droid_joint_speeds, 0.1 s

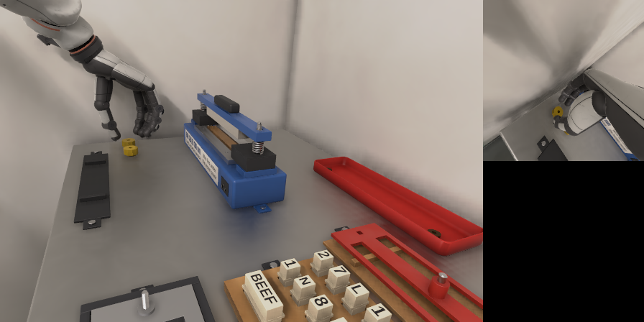R joints -34 1 107 -38 49 30, 563 281 42, 0 0 -100, 100 8 0, 39, tips 22 36 176, 30 96 178, 6 96 178, -18 97 173, -39 100 155. Torso joints 326. Base. Camera 270 -430 266, 64 67 -38, 73 -68 5

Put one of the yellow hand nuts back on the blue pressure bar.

[-0.01, 0.03, 0.09, -0.04, -0.12, 0.13, 0.71, 0.000, 0.000, 0.000, 0.000, 0.000, 0.000, 0.000, 0.000, 0.000, 0.000, 0.000, 0.000, 0.000, 0.000, 0.000, 0.000, 0.000, 0.000, 0.00]
